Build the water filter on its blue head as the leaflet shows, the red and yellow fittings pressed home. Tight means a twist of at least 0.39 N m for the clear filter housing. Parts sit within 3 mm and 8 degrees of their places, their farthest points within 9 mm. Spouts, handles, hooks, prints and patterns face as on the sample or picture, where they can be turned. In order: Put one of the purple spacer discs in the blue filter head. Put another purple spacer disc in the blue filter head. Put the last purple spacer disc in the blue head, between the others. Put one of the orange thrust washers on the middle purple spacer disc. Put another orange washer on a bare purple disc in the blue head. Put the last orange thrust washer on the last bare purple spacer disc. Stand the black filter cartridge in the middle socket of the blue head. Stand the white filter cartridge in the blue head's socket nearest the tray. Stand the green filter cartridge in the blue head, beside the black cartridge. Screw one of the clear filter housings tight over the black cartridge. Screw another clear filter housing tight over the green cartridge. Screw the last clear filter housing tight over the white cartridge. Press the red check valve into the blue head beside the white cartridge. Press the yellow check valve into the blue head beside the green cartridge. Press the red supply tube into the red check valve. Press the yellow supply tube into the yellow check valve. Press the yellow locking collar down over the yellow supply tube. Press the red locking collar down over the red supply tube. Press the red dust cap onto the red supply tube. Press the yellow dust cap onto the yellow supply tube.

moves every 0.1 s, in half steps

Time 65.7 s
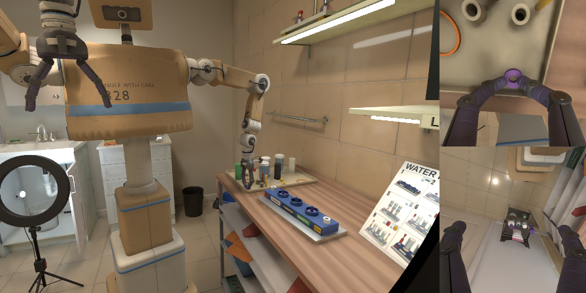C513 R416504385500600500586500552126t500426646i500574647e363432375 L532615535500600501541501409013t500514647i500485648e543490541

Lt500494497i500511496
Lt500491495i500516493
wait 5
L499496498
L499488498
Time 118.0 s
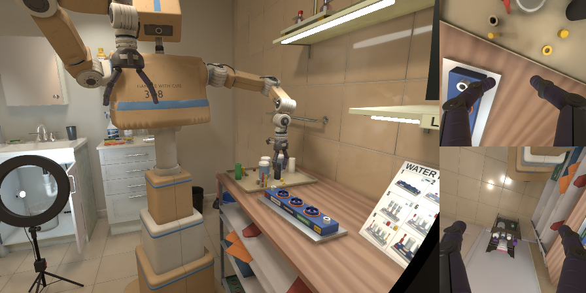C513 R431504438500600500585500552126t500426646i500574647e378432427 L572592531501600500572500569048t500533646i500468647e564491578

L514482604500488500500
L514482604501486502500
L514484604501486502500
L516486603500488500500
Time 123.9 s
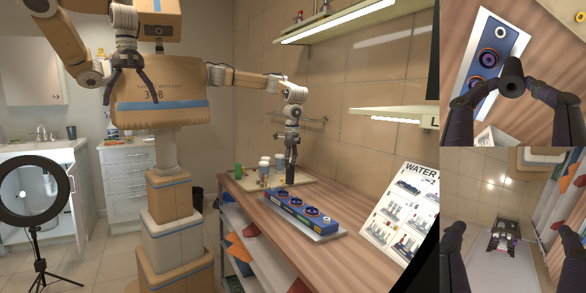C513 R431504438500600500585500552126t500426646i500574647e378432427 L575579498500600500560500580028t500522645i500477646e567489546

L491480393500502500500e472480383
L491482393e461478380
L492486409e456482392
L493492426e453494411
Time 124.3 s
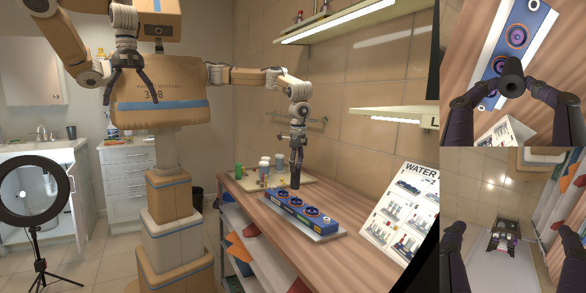C513 R431504437500600500585500552126t500426646i500574647e378432427 L574576477499600501561500579028t500522645i500477646e560485524

L495504451
L496512477
L497510497499500498500
hold
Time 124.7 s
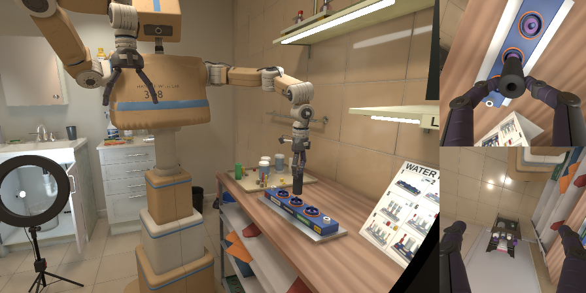C513 R431504438500600500585500552126t500426646i500574647e378432427 L574578470500600500561500579028t500522645i500477646e555486515

hold
hold
L493504504
L491510505
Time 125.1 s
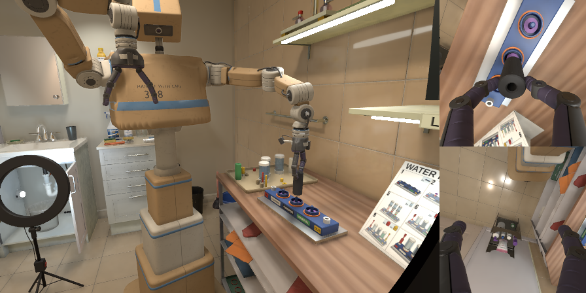C513 R431504438500600500586500552126t500426646i500574647e378432427 L574579470500600500561500579028t500522645i500477646e555487516

L494514505
L495516504
L495520504t500470485
L495524504
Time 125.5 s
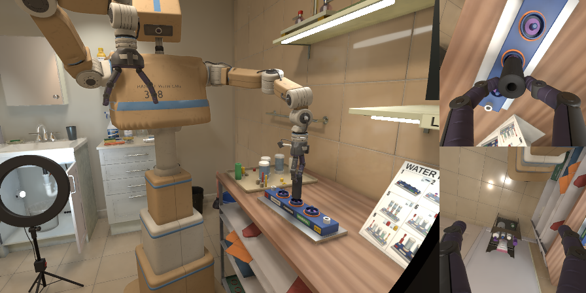C513 R431504438500600500585500552126t500426646i500574647e378432427 L573583470500600500561500579028t500522645i500477646e555489515

L495526504
L495534504
L497536505
L497540508
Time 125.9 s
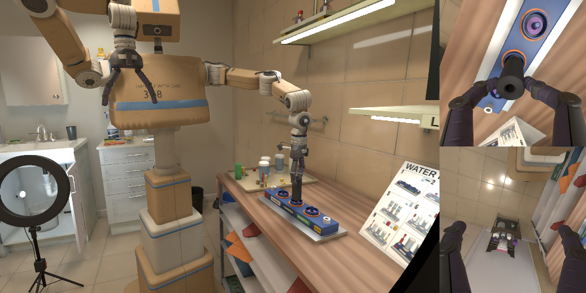C513 R430504438500600500585500552126t500426646i500574647e378432427 L573585470500600499561500579028t500520643i500476646e553491514

L496540511
L496538511
hold
hold
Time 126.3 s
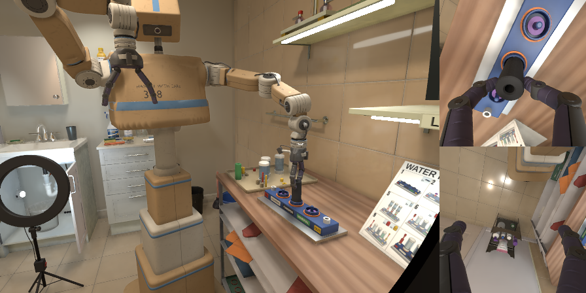C513 R430504438500600500585500552126t500426646i500574647e378432427 L573588470500600499561500579028t500520643i500475646e553493513

hold
L497516508
L498508507
L498500507
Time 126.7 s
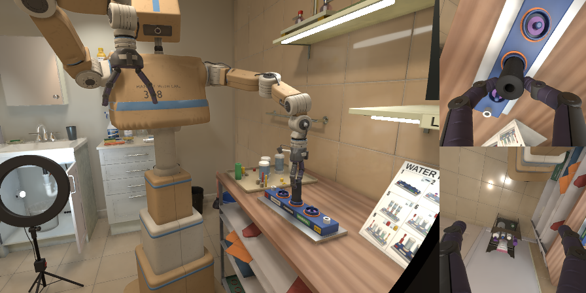C513 R431504437500600500585500552126t500426646i500574647e378432427 L573588470500600500561500579028t500520643i500475646e553493513

L500496506t500478491i500537483
L500496506t500492497i500514496
Lt500501499i500499500
L498496507t500503500i500497500
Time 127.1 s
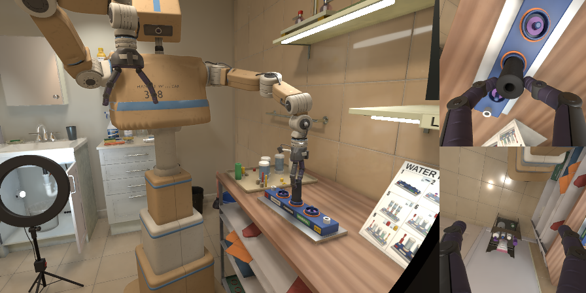C513 R431504437500600500586500552126t500426646i500574647e378432427 L573588470500600500561500579032t500522643i500473646e553492514

Lt500505500i500496500
Lt500508502i500496500
Lt500507502i500497500
Lt500505502
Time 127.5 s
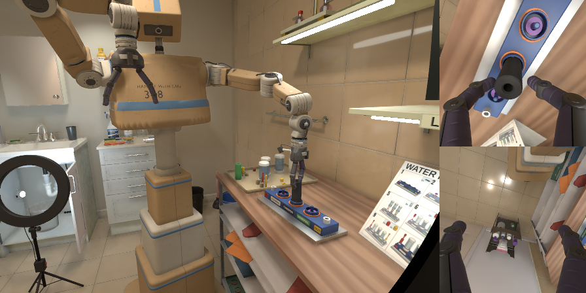C513 R431504438500600500585500552126t500426646i500574647e378432427 L573587470500600500561500579045t500530645i500468646e553492514

Lt500503501
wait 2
Lt500496500i500505500
hold
Lt500496500
Lt500496500i500499500
Lt500496500i500499500
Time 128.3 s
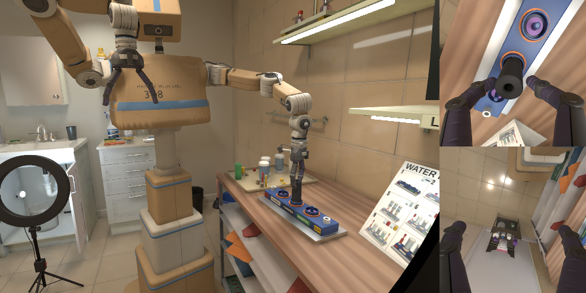C513 R431504438500600500585500552126t500426646i500574647e378432427 L573587470500600500561500579038t500526646i500471647e553492514

Lt500496500
Lt500496500
Lt500496500
Lt500496500
Lt500496500
Lt500498499i500505499
Lt500494497i500513497
Lt500489496i500520495
Lt500488495i500519494
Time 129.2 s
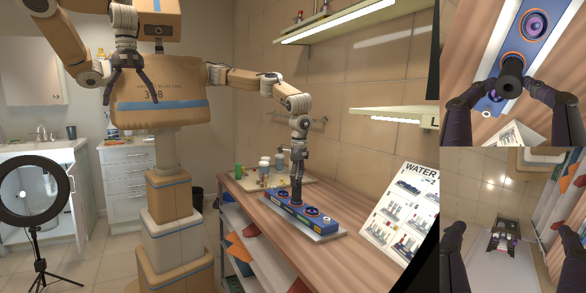C513 R431504438500600500585500552126t500426646i500574647e378432427 L573588470500600500561500579030t500519645i500473646e553492514

L497496503t500487496i500519495
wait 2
Li500519494
hold
Lt500494498i500510498
Lt500500499i500500501
Lt500502500i500498500
Lt500504500i500496500
Lt500511500i500493499
Lt500512500
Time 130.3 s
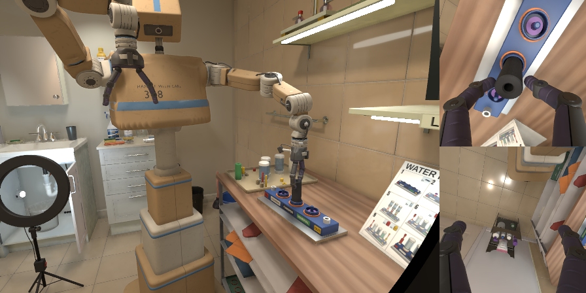C513 R431504438500600500585500552126t500426646i500574647e378432427 L573587470500600500561500579043t500527646i500467647e553492514

Lt500508500i500499500
Li500502500
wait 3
Lt500496500i500505500
hold
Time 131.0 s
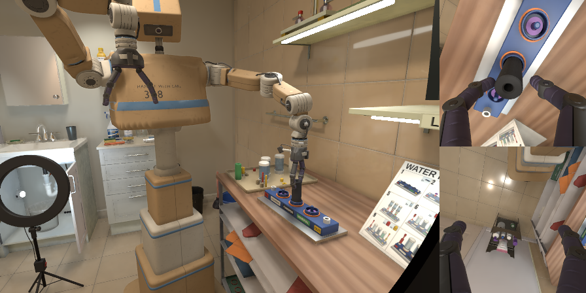C513 R431504438500600500585500552126t500426646i500574647e378432427 L573588470500600500561500579047t500532646i500468646e553492514

Lt500496500
Lt500496500i500505500
Lt500496500i500499500
Lt500496500i500499500
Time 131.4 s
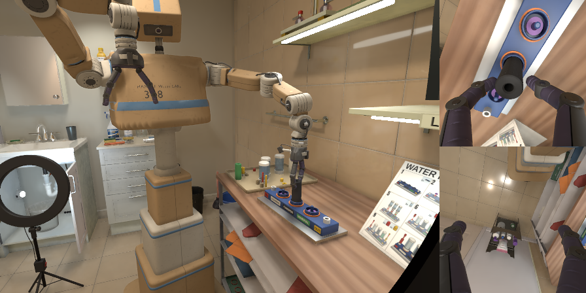C513 R431504438500600500585500552126t500426646i500574647e378432427 L573587470500600500561500579038t500526646i500472647e553492514

Lt500496501
Lt500496501
Lt500496500
Lt500494500
Lt500494500
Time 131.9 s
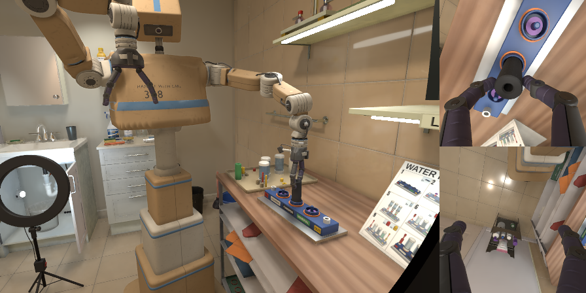C513 R431504438500600500585500552126t500426646i500574647e378432427 L574588470500600500561500579033t500520647i500470647e553492514

Lt500494498i500509498
Lt500483492i500528491
Lt500472484i500543479
Lt500469482i500546475
L498496504t500469482i500546475
L500494506t500469483
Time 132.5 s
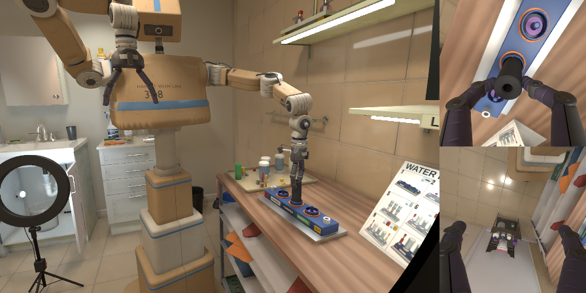C513 R431504438500600500585500552126t500426646i500574647e378432427 L574588470500600500561500579028t500517645i500472646e553492514

L501494507
Lt500470484
hold
hold
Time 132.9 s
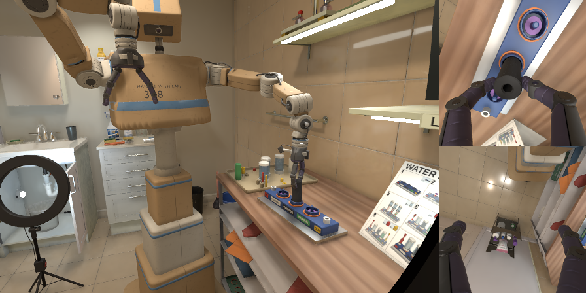C513 R431504438500600500586500552126t500426646i500574647e378432427 L574588471500600500561501579028t500517645i500472646e554492515

L497492505
L497490505
L497486503
L496484501
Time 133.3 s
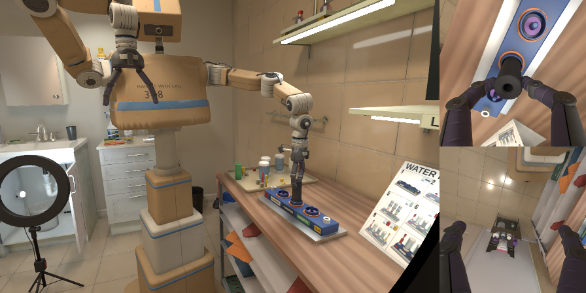C513 R431504438500600500585500552126t500426646i500574647e378432427 L574587471500600500561500579028t500518645i500473646e554492515

L496482501
L494482502
hold
hold
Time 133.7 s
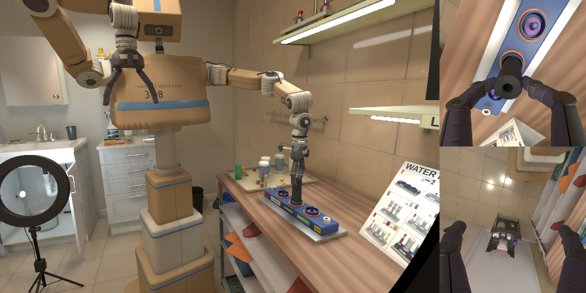C513 R431504438500600500585500552126t500426646i500574647e378432427 L574586471500600500561500579028t500518645i500473646e554491516

L497486503
hold
hold
hold
hold
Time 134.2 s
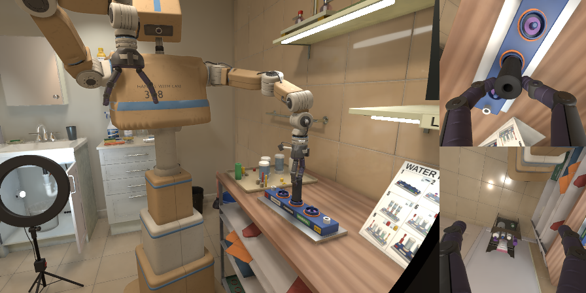C513 R431504438500600500585500552126t500426646i500574647e378432427 L574585471500600500561500579028t500518645i500473646e555491515

L493490504
hold
hold
hold
L500492506498500501500
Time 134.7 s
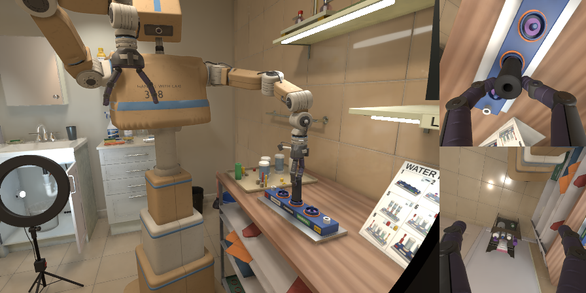C513 R431504438500600500585500552126t500426646i500574647e378432427 L574585471500600500561500579028t500518645i500473646e555491516

L501492507497500503500
L501496507495500504500
L501500507
L500506506
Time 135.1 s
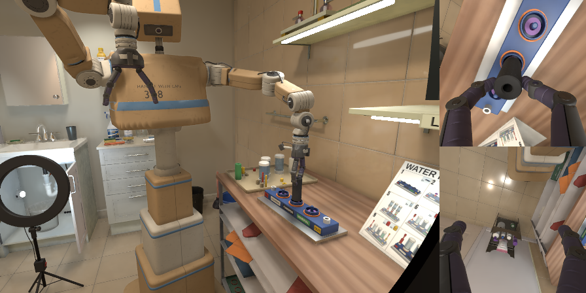C513 R431504438500600500585500552126t500426646i500574647e378432427 L574585471497600497561504579028t500517645i500472646e556491517

L497510505
L497514505
L497518505501500502500
hold
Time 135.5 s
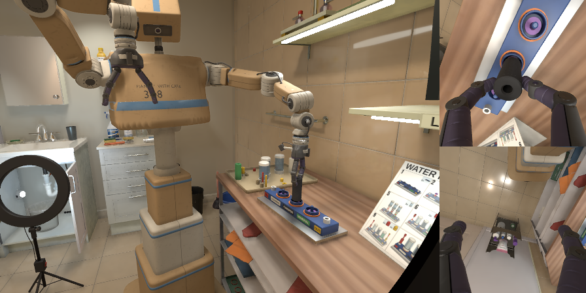C513 R431504438500600500585500552126t500426646i500574647e378432427 L574586471497600497561504579028t500517645i500473645e555492517

hold
hold
L497510508
L497502508
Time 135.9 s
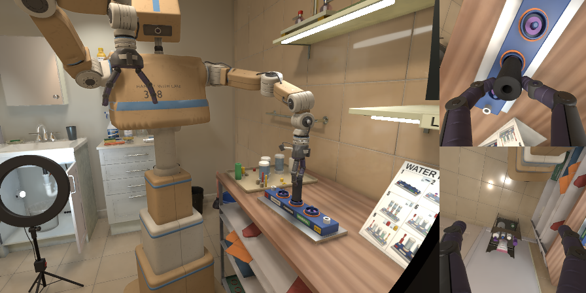C513 R431504437500600500585500552126t500426646i500574647e378432427 L574586471497600497561504579028t500517645i500472645e555492516

L495494507
L495484507
L495472507
L497460505
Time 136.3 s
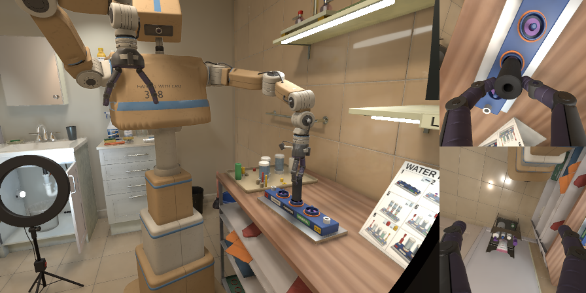C513 R431504437500600500586500552126t500426646i500574647e378432427 L574584471497600498561504579028t500518645i500473646e556490518

L495460504
L495466504
L494484502
L496498501
